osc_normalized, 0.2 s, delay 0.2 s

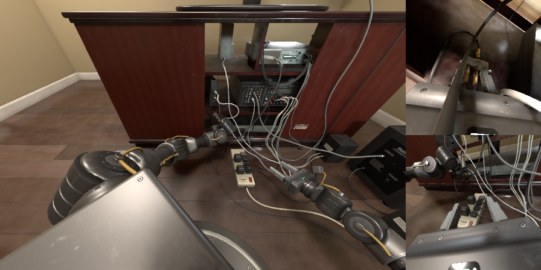R 614 73 97, 32 92 -24, 94 -33 0, 60. L 699 516 35, 40 68 -61, 90 -42 12, 33. Head 45 41. Camera 110 59 617, 53 53 -66, 70 -71 0

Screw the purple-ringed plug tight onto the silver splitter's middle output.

[0.000, 0.000, 0.000, 0.000, 0.000, 0.000, -0.08, 0.000, 0.000, -0.036, 0.000, 0.000, 0.000, 0.40, 0.000, 0.000]
